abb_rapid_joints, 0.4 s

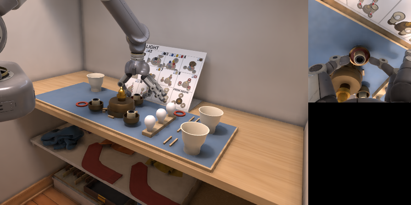R joints -34 49 -22 93 13 47 34, 630 193 60, 3 1 -100, 69 -72 1, 51, tips 0 -38 161, 30 124 157, 0 36 163, -30 124 157. Torso joints 791. Base. Camera 77 -646 440, 57 73 -38, 80 -60 6
MoveAbsJ [-34.5,49.0,-21.8,93.4,13.2,47.2,34.4], vmax, fine, tool0;
g_MoveTo 51.0;
Set_thumb [0.0,-38.3,160.6];
Set_index [30.3,124.4,157.2];
Set_middle [0.0,36.0,163.1];
Set_ring [-30.3,124.3,157.3];
Set_torso [790.6];
Set_base [0.0,0.0,0.0];

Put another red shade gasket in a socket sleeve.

MoveAbsJ [-37.8,42.7,-20.9,99.4,9.9,46.9,31.1], vmax, fine, tool0;
g_MoveTo 47.3;
Set_thumb [0.0,-36.7,159.5];
Set_index [30.3,120.1,160.8];
Set_middle [0.0,34.3,162.6];
Set_ring [-30.3,121.1,160.5];
Set_base [0.1,0.0,0.0];
